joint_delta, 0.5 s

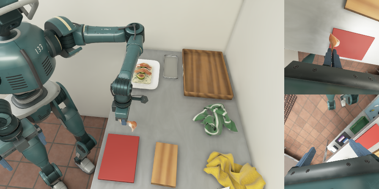R joints 105 53 -88 121 -75 97 -111, 369 -194 243, 0 0 -100, 0 100 0, 110. L joints 95 42 -101 104 -88 82 95, 456 169 125, 1 -1 -100, 56 -83 1, 4. Torso joints 438. Base. Camera 867 -230 902, -43 54 -73, 76 64 3

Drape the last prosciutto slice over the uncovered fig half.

R498500498501497498500500 L519732473627478508391503 T502 B500500500
